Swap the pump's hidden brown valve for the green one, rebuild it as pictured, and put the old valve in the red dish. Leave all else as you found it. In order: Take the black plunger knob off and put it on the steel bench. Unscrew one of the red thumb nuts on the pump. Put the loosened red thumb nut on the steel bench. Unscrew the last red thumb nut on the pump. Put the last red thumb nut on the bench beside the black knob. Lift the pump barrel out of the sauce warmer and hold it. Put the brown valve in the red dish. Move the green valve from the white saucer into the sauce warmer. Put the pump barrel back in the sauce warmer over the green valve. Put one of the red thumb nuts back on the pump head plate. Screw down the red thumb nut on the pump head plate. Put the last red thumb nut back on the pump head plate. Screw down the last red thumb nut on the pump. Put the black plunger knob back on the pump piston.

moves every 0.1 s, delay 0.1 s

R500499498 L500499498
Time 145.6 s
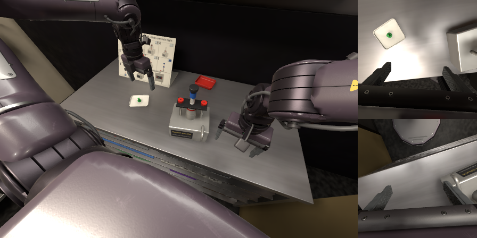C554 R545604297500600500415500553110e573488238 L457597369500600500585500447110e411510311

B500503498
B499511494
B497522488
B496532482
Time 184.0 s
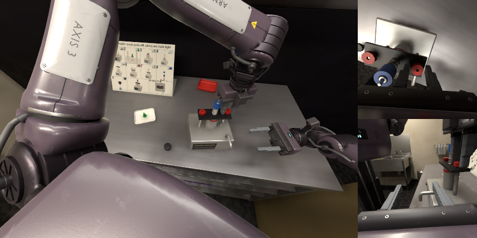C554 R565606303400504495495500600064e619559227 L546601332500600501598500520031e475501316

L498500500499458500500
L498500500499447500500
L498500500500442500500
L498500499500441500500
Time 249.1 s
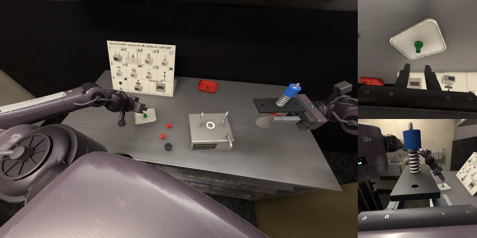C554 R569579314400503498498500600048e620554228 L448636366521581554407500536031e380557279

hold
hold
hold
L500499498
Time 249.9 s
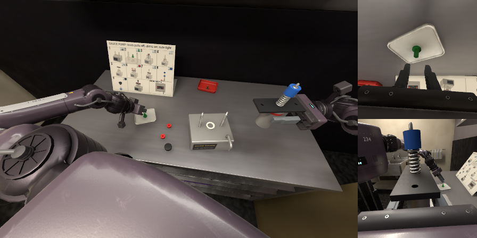C554 R569579314400503498498500600048e620554228 L448638366521582554406501535031e380557279

L503516499e503501512
L502515499
L501513499
L500509497500500501500
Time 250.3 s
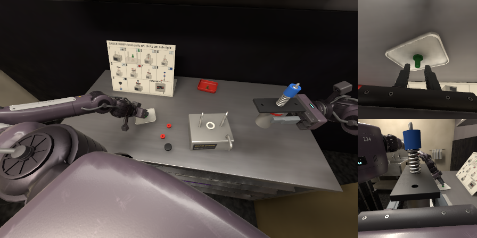C554 R569579314400503498498500600048e620554228 L449646366521582554406500535031e381557284

L499503498
hold
L500499499
L500499498500500500469
hold
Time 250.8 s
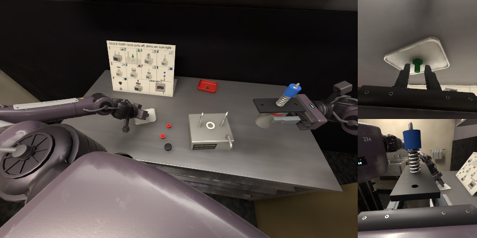C554 R569579314400503498498500600048e620554228 L449648366520582553406500535031e381556285

hold
hold
L500499499
hold
hold
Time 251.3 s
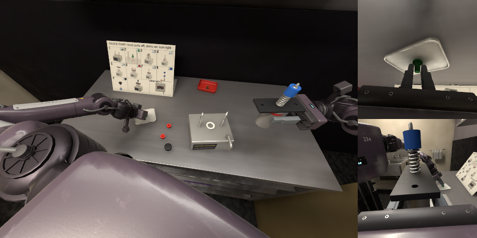C554 R569579314400503498498500600048e620554228 L449648366520582553406500535011e381556285

hold
L500496499
L501490499
L501485499
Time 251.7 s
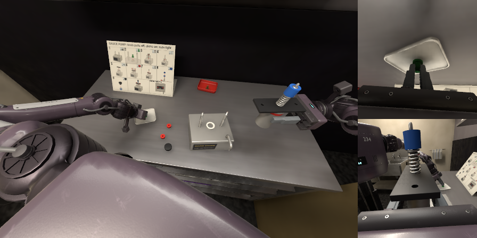C554 R569579314400503498498500600048e620554228 L449647366520582553406500535010e381556285

L500484499
L500488498
hold
hold
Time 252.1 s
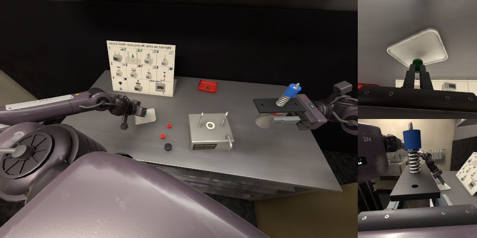C554 R569579314400503497497500600048e620554228 L449642366520582553406500535009e380556283

hold
hold
hold
L501499498
hold
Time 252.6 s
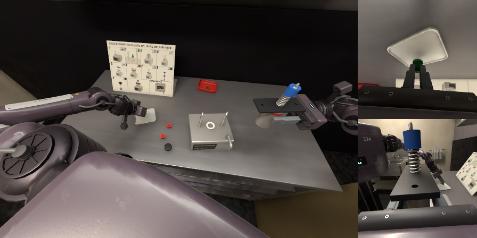C554 R569579314400503498498500600048e620554228 L449641366520582553406500535009e380556283

hold
hold
L504492497
L511485494500499500500
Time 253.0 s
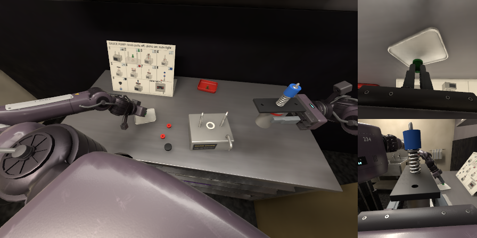C554 R569579314400503498498500600048e620554228 L449641366520582553406500535009e380556283

L524481485500497500500
L537479477500497500500
L546479471500497500500
L549481468500497500500
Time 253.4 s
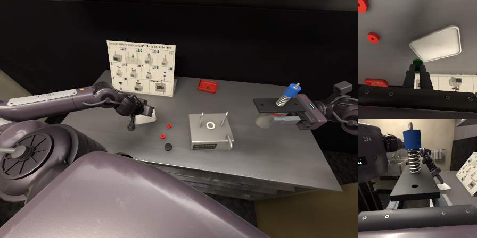C554 R569579314400503498498500600048e620554228 L462633359518582554405500532009e382555287

L548484469500497500500
L544485472500497500500
L539486475500497501500
L535488477500497501500e570483560
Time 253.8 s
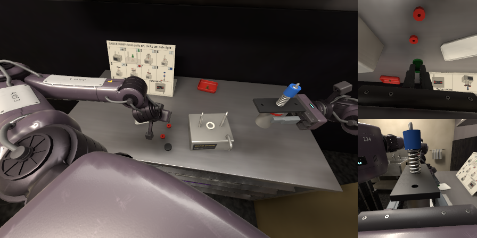C554 R569580314400503498498500600048e620554228 L482626346516582555404500528009e395552312

L534490476499497500500e575471548
L533490476e582455534
L532490478500497501500e585449520
L532490477500497500500e582455505
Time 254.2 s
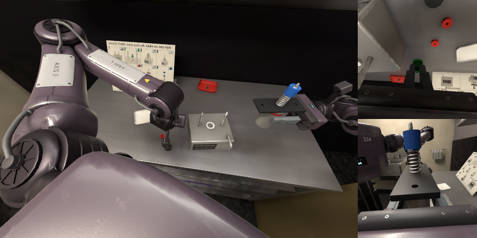C554 R569579314400503497497500600048e620554227 L497621336514582555403500525009e427538334

L537488476500497500500e579458492
L546484476500497500500e579454477
L553482478500497500500e570455465
L553484485500497500500e554463460
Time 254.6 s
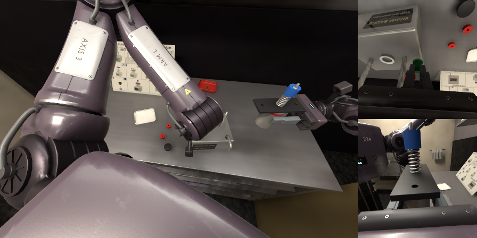C554 R568580314400503497497500600048e619554227 L516616327511582557402500520009e464517330

L546488497500497500500e535476469
L533493512499497499500e516492487
L518499520
L505505519
